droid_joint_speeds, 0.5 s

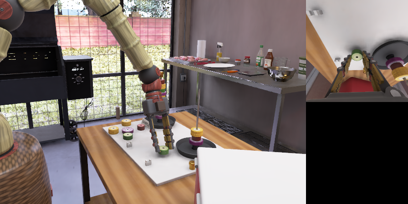R joints -2 25 28 92 -38 44 124, 600 -96 53, -2 -43 -90, 100 -3 -1, 40. Torso joints 304. Camera 117 -834 487, 49 82 -29, 86 -51 1

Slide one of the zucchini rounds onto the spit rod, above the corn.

[0.03, -0.13, -0.22, -0.11, 0.22, 0.37, -0.36, 0.73, 0.000]
